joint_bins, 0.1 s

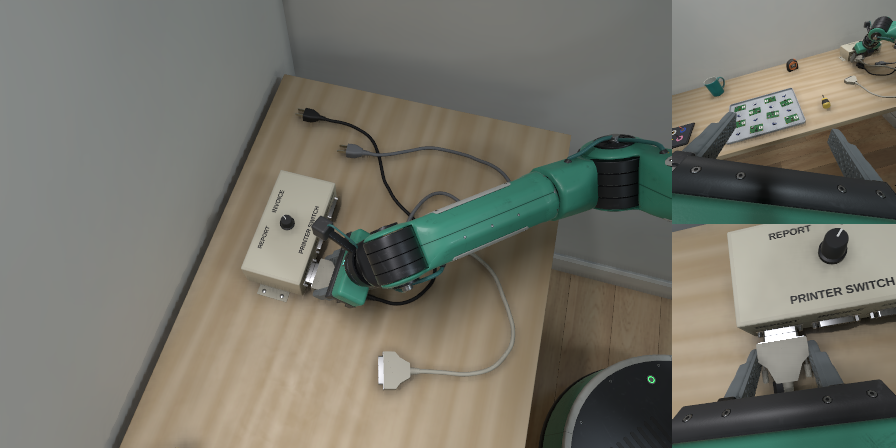R joints 1 50 9 89 -153 74 44, 535 -698 29, 35 -40 -85, -76 -65 0, 54. L joints 40 40 -31 135 -121 63 -9, 514 71 340, 52 -76 -39, -85 -40 -35, 110. Torso joints 666. Camera 642 -414 875, -18 -39 -90, -85 52 -5

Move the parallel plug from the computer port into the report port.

130 128 127 126 128 127 127 102 128 128 128 128 128 128 128 255 128
